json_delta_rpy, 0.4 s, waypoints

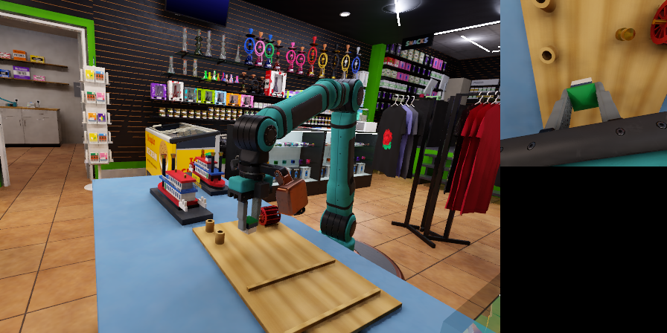R 729 163 74, 0 0 -100, -99 -15 0, 34. Camera 1092 627 344, -59 -78 -21, -80 59 7

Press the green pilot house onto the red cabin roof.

{"arm": {"position": {"x": 15.1, "y": -153.2, "z": 61.7}, "rotation": {"roll": -0.2, "pitch": 0.3, "yaw": -3.3}, "grip": 0.21}}
